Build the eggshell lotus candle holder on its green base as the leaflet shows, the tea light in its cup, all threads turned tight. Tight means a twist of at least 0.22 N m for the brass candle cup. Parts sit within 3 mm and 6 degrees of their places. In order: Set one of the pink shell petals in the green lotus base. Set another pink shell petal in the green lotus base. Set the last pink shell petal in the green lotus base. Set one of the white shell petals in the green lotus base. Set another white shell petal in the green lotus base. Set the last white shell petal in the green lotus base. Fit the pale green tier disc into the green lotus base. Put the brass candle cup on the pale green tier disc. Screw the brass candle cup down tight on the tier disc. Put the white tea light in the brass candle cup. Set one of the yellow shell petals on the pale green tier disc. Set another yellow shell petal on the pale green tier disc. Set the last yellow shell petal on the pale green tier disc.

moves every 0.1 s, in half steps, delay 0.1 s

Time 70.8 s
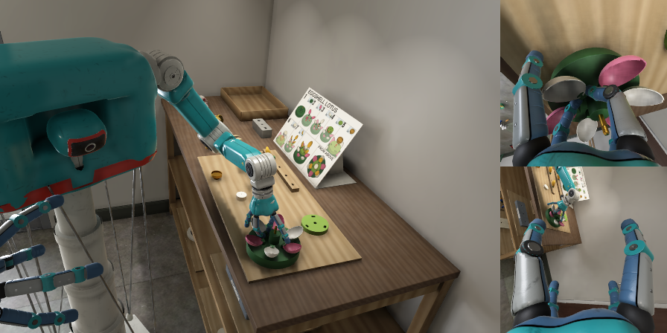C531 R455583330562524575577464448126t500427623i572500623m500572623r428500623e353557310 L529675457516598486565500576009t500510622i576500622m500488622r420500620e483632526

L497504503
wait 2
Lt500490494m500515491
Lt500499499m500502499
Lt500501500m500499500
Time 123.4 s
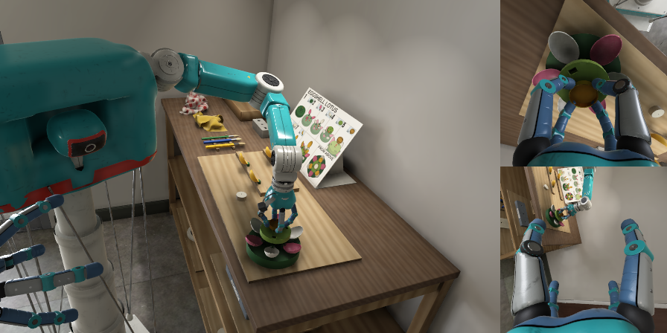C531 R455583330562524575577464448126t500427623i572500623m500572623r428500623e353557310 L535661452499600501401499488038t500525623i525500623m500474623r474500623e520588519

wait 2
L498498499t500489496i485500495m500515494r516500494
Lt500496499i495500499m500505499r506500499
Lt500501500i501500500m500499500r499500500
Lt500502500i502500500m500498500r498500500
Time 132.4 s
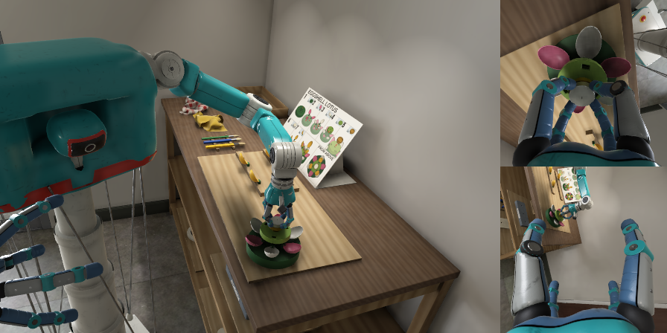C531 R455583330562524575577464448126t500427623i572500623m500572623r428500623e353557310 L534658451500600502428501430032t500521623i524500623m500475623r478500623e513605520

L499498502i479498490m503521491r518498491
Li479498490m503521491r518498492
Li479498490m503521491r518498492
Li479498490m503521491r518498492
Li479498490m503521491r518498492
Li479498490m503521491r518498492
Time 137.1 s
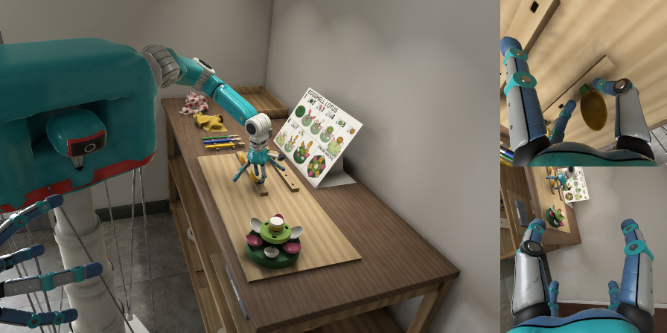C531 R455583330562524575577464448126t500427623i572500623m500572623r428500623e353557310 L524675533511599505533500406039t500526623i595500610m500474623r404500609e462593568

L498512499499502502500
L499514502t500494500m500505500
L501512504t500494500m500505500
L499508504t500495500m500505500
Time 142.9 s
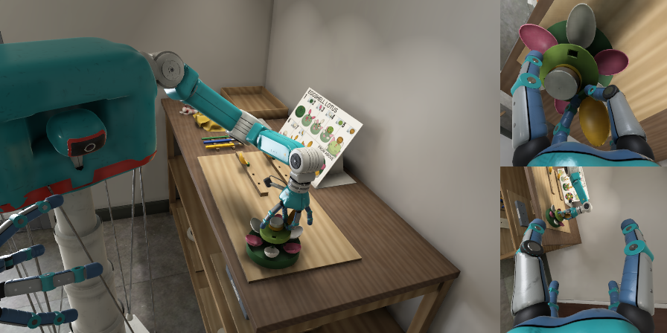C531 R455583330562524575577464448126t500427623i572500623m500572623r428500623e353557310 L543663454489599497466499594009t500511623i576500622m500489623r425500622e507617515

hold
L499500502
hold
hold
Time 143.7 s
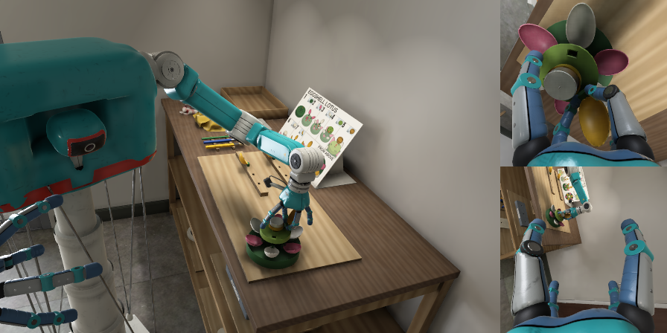C531 R455583330562524575577464448126t500427623i572500623m500572623r428500623e353557310 L543663454489599497466499594010t500512623i576500622m500488623r425500622e507617515

Lt500503500m500497500
L497494501t500504500m500496500
L497476501t500513500i510500495m500487500r491500495
L496452505t500512500i514500492r486500492
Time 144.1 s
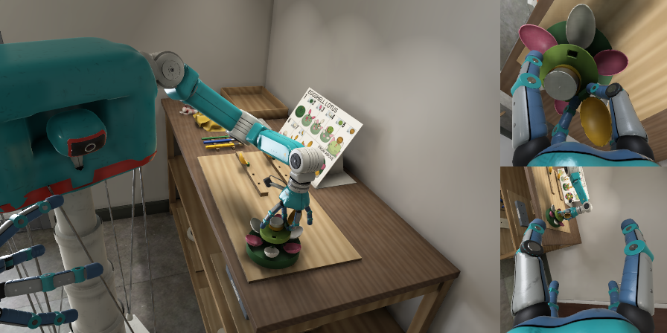C531 R455583330562524575577464448126t500427623i572500623m500572623r428500623e353557310 L543663455489599497466499594018t500516623i576500622m500484623r424500621e507617515

L492426523498504499500i516500490
L485416550500512500500t500503500r488500492
L476450585499536502500i507500494r491500494e492448586
L469494612499564502500i504500496r493500495e481424614
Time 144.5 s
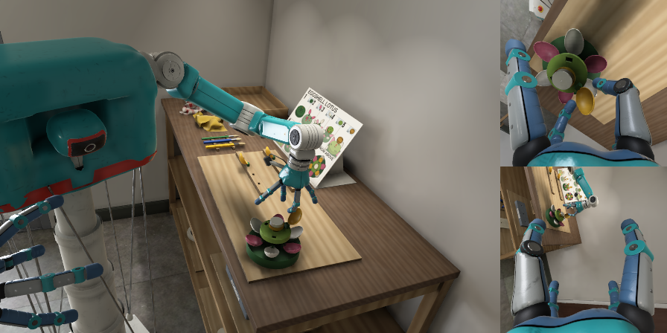C531 R455583329562524575577464448126t500427623i572500623m500572623r428500623e353557310 L541648462489599497474500596039t500526623i593500612m500474623r409500613e508612521

L466516619499584502500i503500497e467424609
L467522616501596503500i502500498
L470522606501600503500i502500498
L470520600501598503500
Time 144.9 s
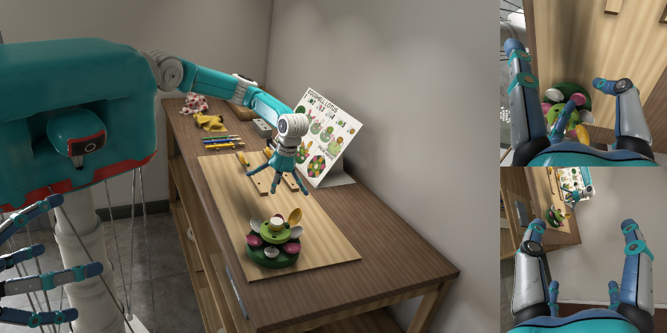C531 R455583330561524575577464448126t500427623i572500623m500572623r428500623e353557310 L534652488489599505538499592040t500526623i592500612m500474623r404500609e501596544

L472518596501598503500i502500498
L474518595502600501500i502500498
L474518590502600501500i502500498e446460547
L473518592504600501500e441466543
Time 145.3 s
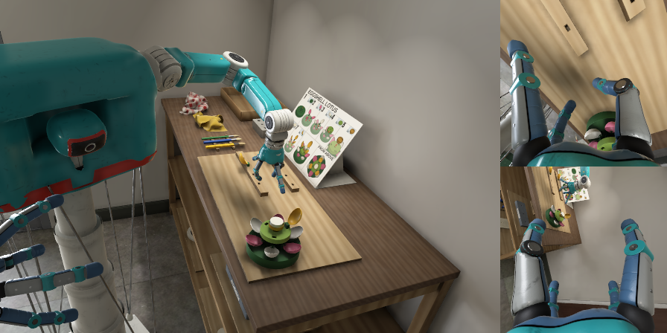C531 R455583330561524575577464448126t500427623i572500623m500572623r428500623e353557310 L528657509494599513591500541040t500526623i591500613m500474623r404500609e492583557

L472518594504600501500i504500497e437458542
L472518596504600499500
L470520600503598499500
L469520604503596499500i503500497
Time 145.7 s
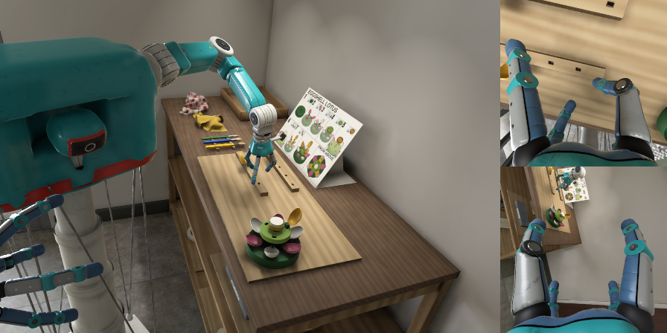C531 R455583330561524575577464448126t500427623i572500623m500572623r428500623e354557310 L522661530505599515594500467040t500526623i593500612m500474623r404500609e478574566

L470520600503586499500i503500497e406500529
L472518594503576499500i503500497e384546524
L472520594503568499500e388558513
L474526590503558499500e411550501
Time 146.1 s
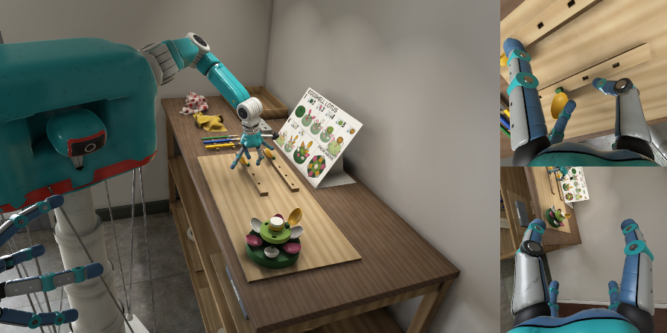C531 R455583330561524575577464448126t500427623i572500623m500572623r428500623e353557310 L517666551514599509557499418040t500526623i593500611m500473623r404500609e456574573

L479532575502544501500e438544496
L488536542502524501500e465550490
L495532515e480548489
L497518503e491534490
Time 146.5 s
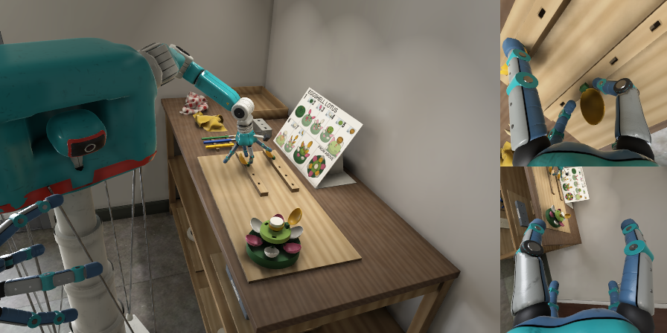C531 R455583330562524575577464448126t500427623i572500623m500572623r428500623e353557310 L513673564517598506533500406040t500526623i593500611m500473623r404500609e442584572

Le490524492
hold
Le495514496
hold
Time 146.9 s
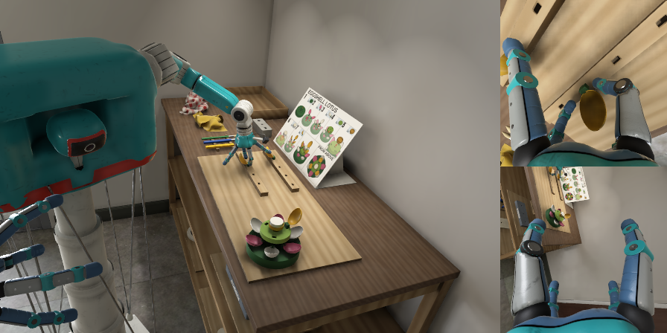C531 R455583330562524575577464448126t500427623i572500623m500572623r428500623e353557310 L513675564517598506533500406040t500526623i593500611m500473623r404500609e440590571

hold
hold
hold
L502506501t500495500m500504500e499512496
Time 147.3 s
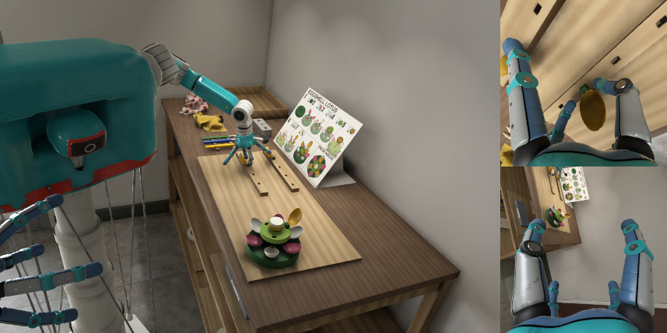C531 R455583330562524575577464448126t500427623i572500623m500572623r428500623e353557310 L513675564517598506533500406040t500526623i593500611m500473623r404500609e439591570

L502512501497502501500e499524491
L501514503t500495500m500504500e497526490
L501512503t500495500m500504500e497524490
L499508502t500495500m500504500
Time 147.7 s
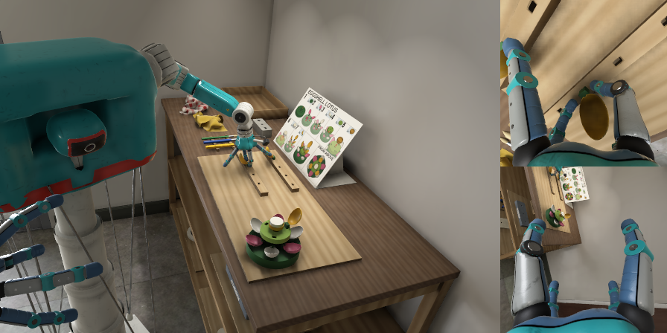C531 R455583330562524575577464448126t500427623i572500623m500572623r428500623e353557310 L513678565516599505533499405031t500521623i593500611m500477623r404500609e439595569

Lt500495500m500504500
Lt500495500m500504500
L500498500t500495500m500504500
Lt500495500m500504500
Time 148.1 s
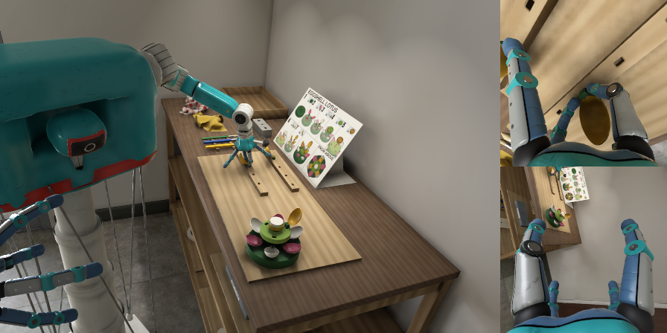C531 R455583330562524575577464448126t500427623i572500623m500572623r428500623e353557310 L513679565516599505532500405020t500515623i594500611m500482623r404500609e438597568

Lt500495500m500505500
Lt500495500m500505500
Lt500501500m500505500
Lt500495497i502500498m500507497
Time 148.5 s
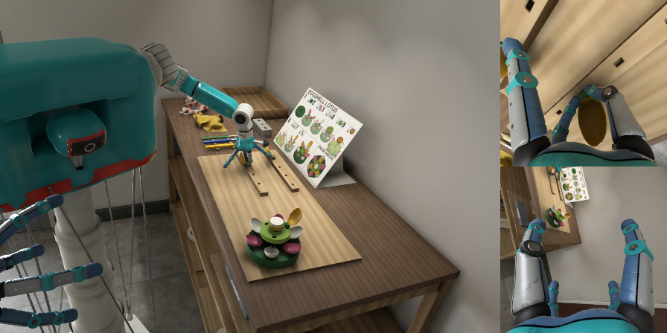C531 R455583330562524575577464448126t500427623i572500623m500572623r428500623e353557310 L514679564516599505532499405012t500511624i594500611m500485624r404500609e439597568

Lt500487492i500500499m500517490r502500502
Lt500479486i497500502m500525482r505500504
L500492500t500479486i496500503m500526481r507500505
L500484500i496500503r506500504
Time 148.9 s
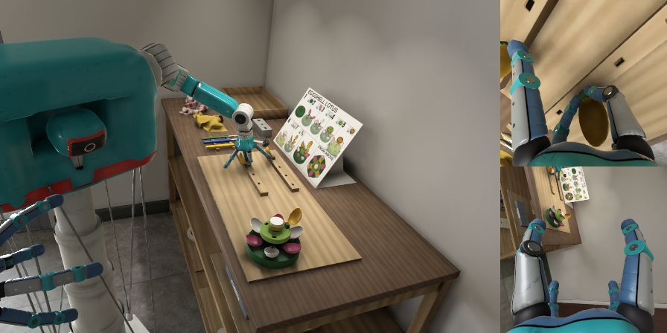C531 R455583330562524575577464448126t500427623i572500623m500572623r428500623e353557310 L513679565516599505532500405009t500510623i589500614m500488623r407500611e439597568

L499474502t500480487i498500502r505500504e492502499
L501464496i499500501r506500504e483512494
L505454472500496500500e486528487
L511446442502490501500r506500504e499524489
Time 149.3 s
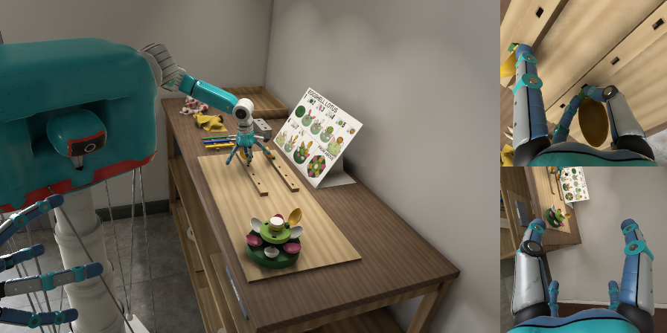C531 R455583330562524575577464448126t500427623i572500623m500572623r428500623e353557310 L514672564516598505533500406009t500510623i586500617m500487622r414500617e436597568

L516446410501482503500r506500503e523520493
L520450384499476502500
L525456371499470502500
L525460369499466502500i499500500r504500502e591532482
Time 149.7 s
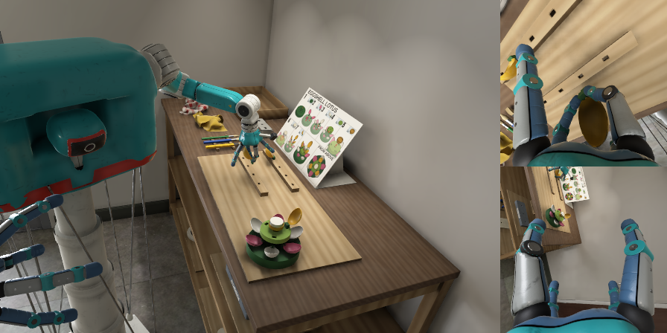C531 R455583330562524575577464448126t500427623i572500623m500572623r428500623e353557310 L517661542514599508546500411009t500510623i585500617m500487622r421500620e441602566

L525460369499462502500e607524477
L523460369499460502500e628500476
L523460370499458502500e645472471
L522460372499458504500e652458456
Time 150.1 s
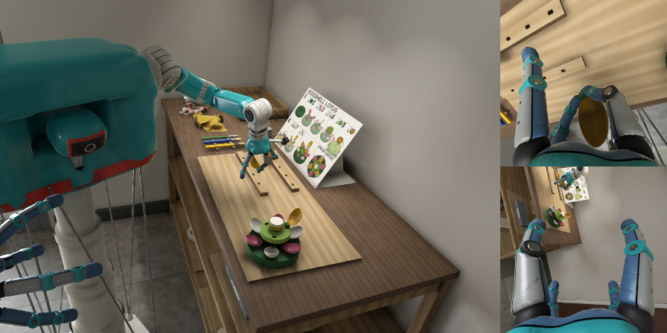C531 R455583330562524575577464448126t500427623i572500623m500572623r428500623e353557310 L523653513510599512570501428009t500510623i581500620m500487622r424500622e465607561

L521460374499460504500e645454439
L520462378499460502500e631458426
L521462381497460501500e607490409
L522462379497464503500e590508395
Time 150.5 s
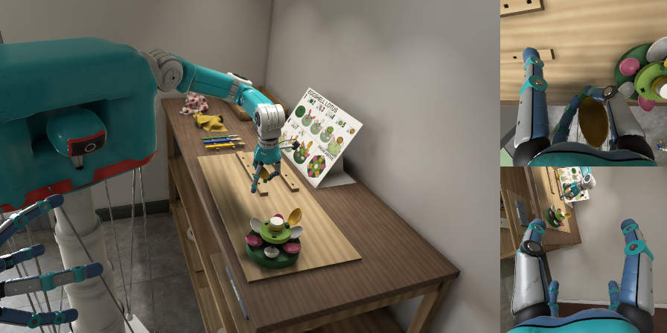C531 R455583330562524575577464448126t500427623i572500623m500572623r428500623e353557310 L527645486505599516588503453009t500510623i581500620m500487622r424500622e497597548

L520460374497468503500e587492388
L521460370497468501500e581472386
L522486372497472501500e566472387
L520518380497480501500e548478396
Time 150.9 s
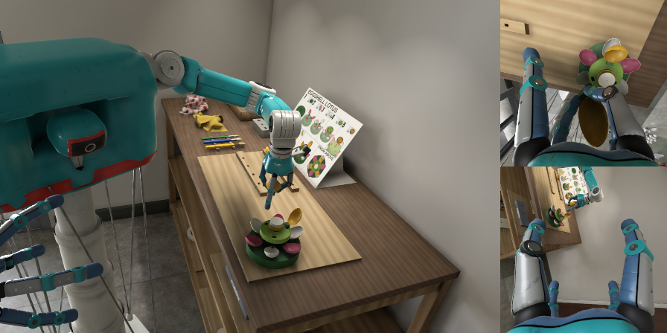C531 R455583330562524575577464448126t500427623i572500623m500572623r428500623e353557310 L532637458499599515597504476009t500510623i581500620m500487622r424500622e516595524

L514554416498488499500e524500424
L508582458
L500582487
L497560501
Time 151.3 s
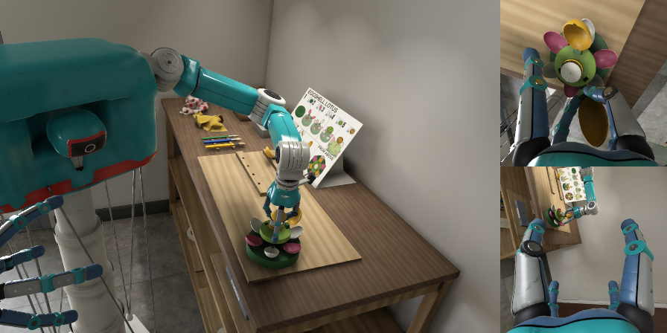C531 R455583329562524575577464448126t500427623i572500623m500572623r428500623e353557310 L535652443497599515599505484009t500510623i581500620m500487622r424500622e522595506

L499532504
L499510504
hold
hold
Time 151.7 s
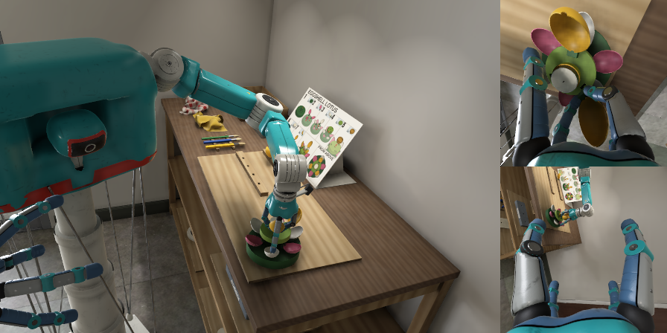C531 R455583329562524575577464448126t500427623i572500623m500572623r428500623e353557310 L535658443498599514599505484009t500510623i581500620m500487622r424500622e520599506

hold
Le496508501
L498498499e487528500
Le478546497
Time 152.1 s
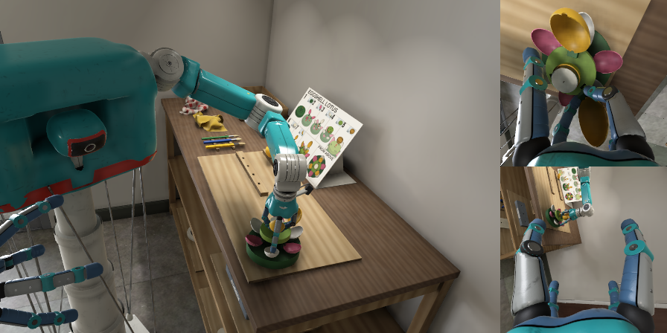C531 R455583330562524575577464448126t500427623i572500623m500572623r428500623e353557310 L535658443498599514599504484009t500510623i581500620m500487622r424500622e520600506

Le475550494
Le472550490
Le470550488
L499498502e471546486
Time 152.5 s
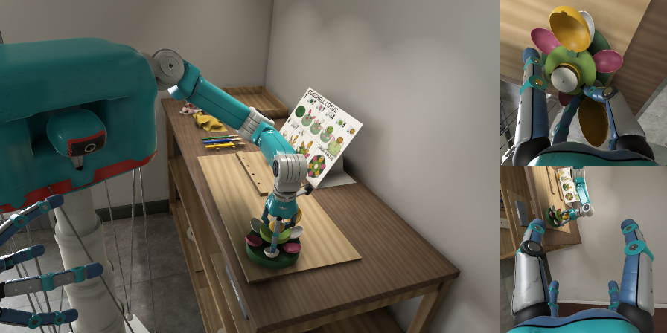C531 R455583330562524575577464448126t500427623i572500623m500572623r428500623e353557310 L535658443498599514599504483009t500510623i581500620m500487622r424500622e515610504

Le480530491
hold
hold
L497498501
L497500503
